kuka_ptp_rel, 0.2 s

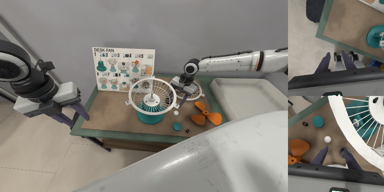R joints 97 66 -122 102 95 -63 -83, 407 -349 59, -5 11 -99, 90 44 0, 67. L joints 111 42 -106 118 103 -81 -103, 388 156 221, 0 0 -100, 7 -100 0, 49. Torso joints 377. Base. Head -21 51. Camera 141 -27 579, 58 -22 -78, -36 -93 0

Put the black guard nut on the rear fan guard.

L: PTP_REL {A1 -0.02, A2 0.15, A3 -0.06, A4 0.17, A5 -0.08, A6 0.05, A7 0.02}
